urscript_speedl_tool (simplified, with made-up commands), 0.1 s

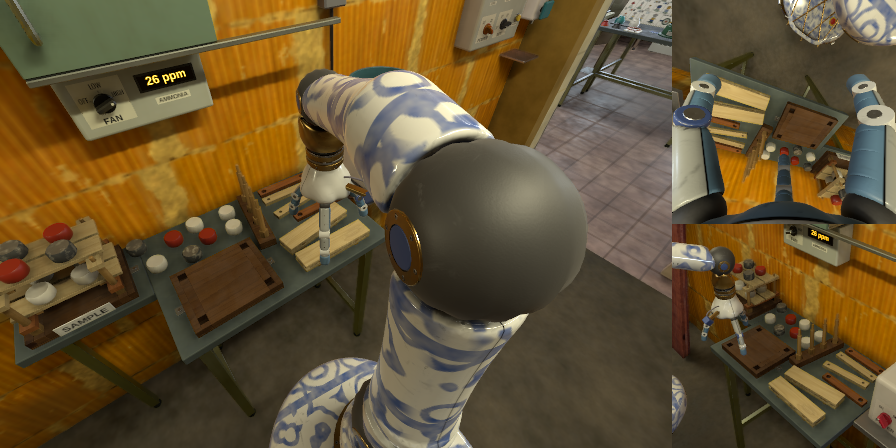R -17 444 421, 0 100 0, -88 0 -47, 142, tips 0 -82 147, 71 41 147, -71 41 147. Base. Head -28 46. Camera 1567, 0 72 69, 100 0 0

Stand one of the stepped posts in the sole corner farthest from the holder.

speedl(in_tool([0.000, 0.000, 0.000, 0.00, 0.00, 0.00]), a=5)
rq_move(0)
set_thumb([0.000, 0.000, 0.000])
set_index([0.000, 0.000, 0.000])
set_middle([0.000, 0.000, 0.000])
set_base([0.105, -0.021, 0.01])
set_head([0.00, 0.00])
